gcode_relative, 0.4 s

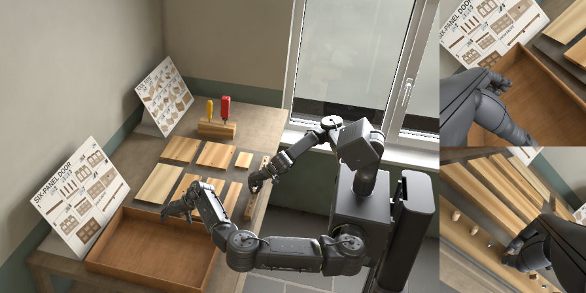R 442 -259 877, 0 0 -100, 100 0 0, 0, tips 12 32 105, 14 47 106, 5 37 55, -8 34 49, -18 34 44. L 666 65 955, 1 -1 -100, -100 -1 -1, 81, tips 12 10 103, 18 -89 104, 4 -90 106, -10 -90 103, -24 -88 86. Base. Camera 201 1147 2134, 22 -78 -58, -96 -28 2

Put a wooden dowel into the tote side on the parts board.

T1 G91 G1 X2.1 Y0.5 Z32.2
T1 M100 (ring) 0.1 0.9 -0.8
